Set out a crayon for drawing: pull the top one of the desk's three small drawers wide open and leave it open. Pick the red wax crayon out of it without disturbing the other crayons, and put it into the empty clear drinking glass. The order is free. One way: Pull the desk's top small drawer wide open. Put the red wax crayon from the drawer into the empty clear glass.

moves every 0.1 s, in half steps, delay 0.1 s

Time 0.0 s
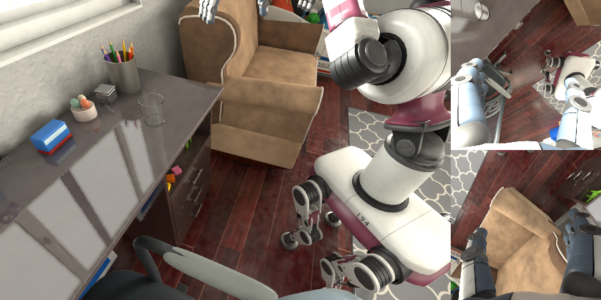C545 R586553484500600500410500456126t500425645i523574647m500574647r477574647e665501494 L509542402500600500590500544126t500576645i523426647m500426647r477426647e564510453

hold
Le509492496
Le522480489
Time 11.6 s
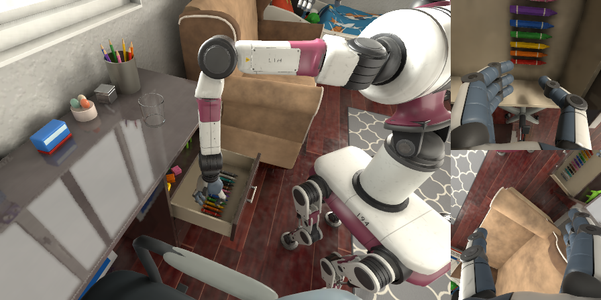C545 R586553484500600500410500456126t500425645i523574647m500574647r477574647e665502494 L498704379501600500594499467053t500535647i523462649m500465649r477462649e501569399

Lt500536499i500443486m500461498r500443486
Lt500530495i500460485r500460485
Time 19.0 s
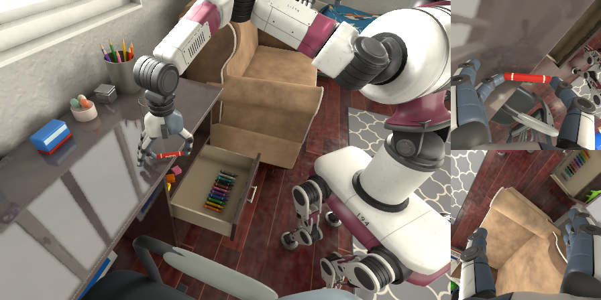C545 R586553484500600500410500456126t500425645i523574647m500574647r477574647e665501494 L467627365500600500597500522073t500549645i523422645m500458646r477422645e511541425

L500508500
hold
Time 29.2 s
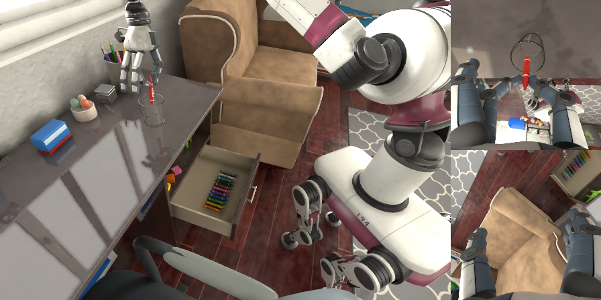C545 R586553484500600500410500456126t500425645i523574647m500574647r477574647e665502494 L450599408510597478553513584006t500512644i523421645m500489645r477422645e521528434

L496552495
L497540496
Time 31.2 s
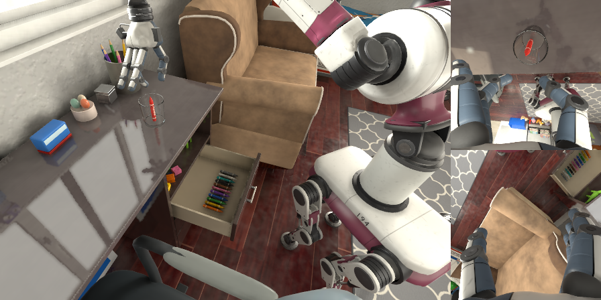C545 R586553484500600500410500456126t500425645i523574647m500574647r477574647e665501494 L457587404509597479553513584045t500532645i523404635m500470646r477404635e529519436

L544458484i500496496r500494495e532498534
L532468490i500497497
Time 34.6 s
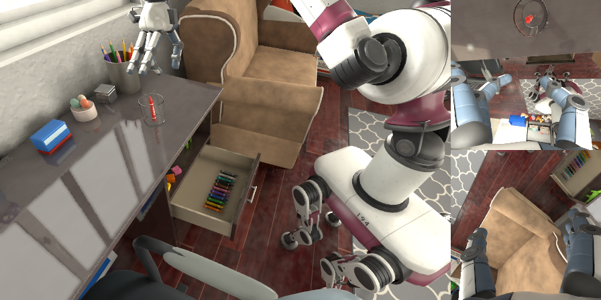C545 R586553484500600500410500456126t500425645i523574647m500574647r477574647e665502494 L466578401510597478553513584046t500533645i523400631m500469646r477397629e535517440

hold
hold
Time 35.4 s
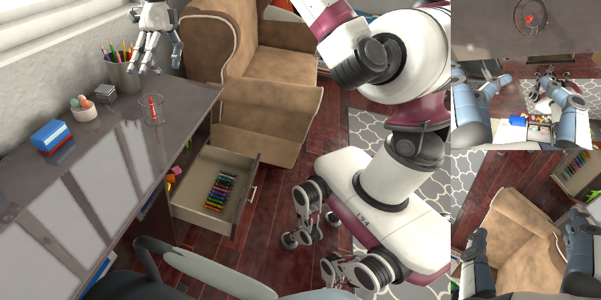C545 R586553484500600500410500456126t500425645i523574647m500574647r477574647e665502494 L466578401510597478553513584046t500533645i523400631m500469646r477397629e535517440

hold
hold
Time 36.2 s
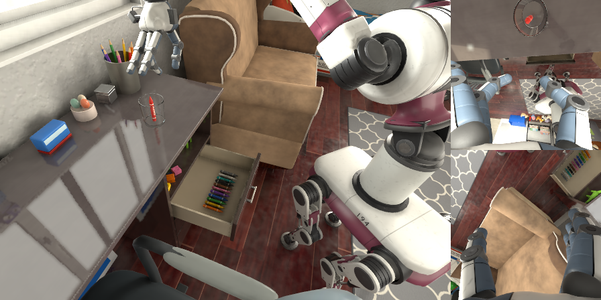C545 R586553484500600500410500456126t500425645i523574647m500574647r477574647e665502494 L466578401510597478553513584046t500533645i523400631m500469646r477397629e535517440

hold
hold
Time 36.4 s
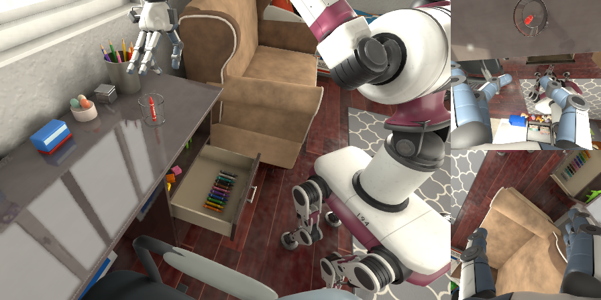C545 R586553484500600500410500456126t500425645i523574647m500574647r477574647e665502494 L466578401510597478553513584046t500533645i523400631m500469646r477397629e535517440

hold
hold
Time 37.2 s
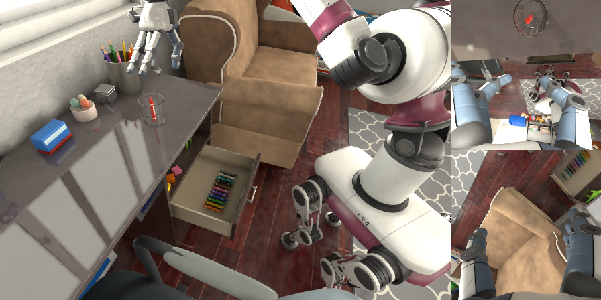C545 R586553484500600500410500456126t500425645i523574647m500574647r477574647e665502494 L466578401510597478553513584046t500533645i523400631m500469646r477397629e535517440

hold
hold
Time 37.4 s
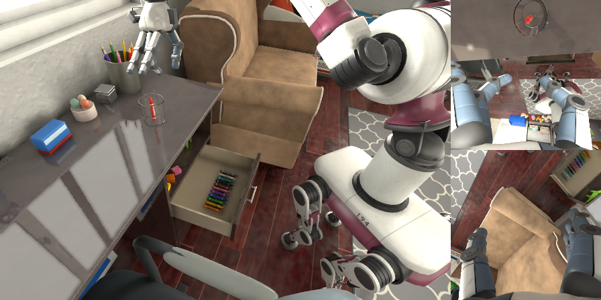C545 R586553484500600500410500456126t500425645i523574647m500574647r477574647e665502494 L466578401510597478553513584046t500533645i523400631m500469646r477397629e535517440

hold
hold
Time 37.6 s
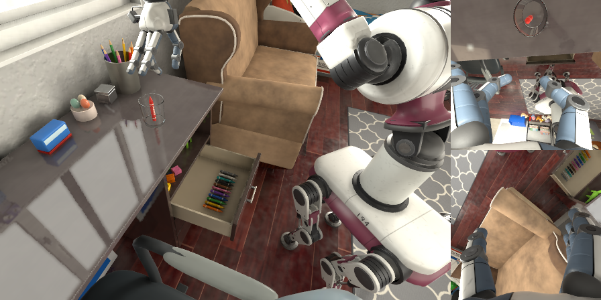C545 R586553484500600500410500456126t500425645i523574647m500574647r477574647e665502494 L466578401510597478553513584046t500533645i523400631m500469646r477397629e535517440

hold
hold
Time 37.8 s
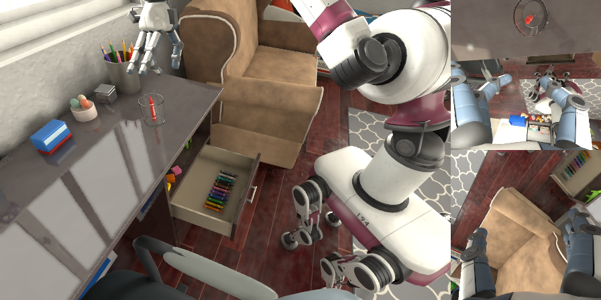C545 R586553484500600500410500456126t500425645i523574647m500574647r477574647e665502494 L466578401510597478553513584046t500533645i523400631m500469646r477397629e535517440

hold
hold
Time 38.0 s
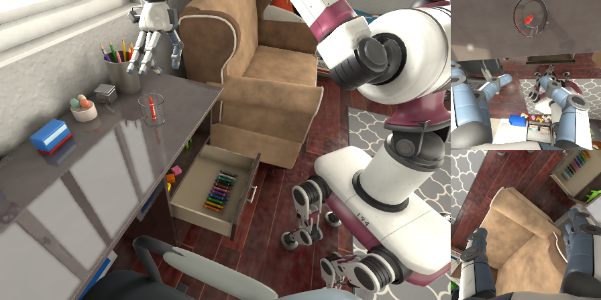C545 R586553484500600500410500456126t500425645i523574647m500574647r477574647e665502494 L466578401510597478553513584046t500533645i523400631m500469646r477397629e535517440

done
